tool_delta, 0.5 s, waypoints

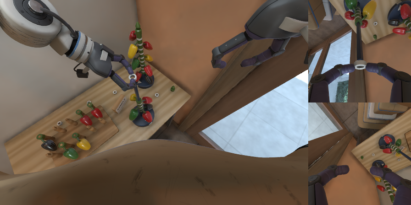R 185 199 197, -1 99 16, -100 0 -10, 39, tips 0 -28 130, 0 28 130. L -66 291 237, 57 81 15, -24 -1 97, 20, tips 0 20 130, 0 -17 130. Base. Camera 1437, 0 89 45, 100 0 0

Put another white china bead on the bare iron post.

R500500500500500500501i500500500 L549498568500500500485t500488493i500517491
